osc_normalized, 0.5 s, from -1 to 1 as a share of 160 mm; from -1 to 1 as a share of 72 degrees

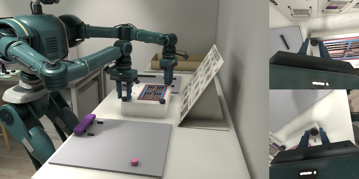R 478 -79 87, 0 0 -100, -98 21 0, 36. L 616 193 86, 1 0 -100, -24 -97 0, 36. Base. Camera 850 -1033 462, -31 90 -32, 95 32 -2

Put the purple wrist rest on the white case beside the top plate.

[0.000, 0.000, 0.000, -0.001, 0.001, 0.654, 0.35, -0.145, 0.171, 0.297, 0.002, 0.002, 0.028, 0.35, 0.000, 0.000, 0.000]
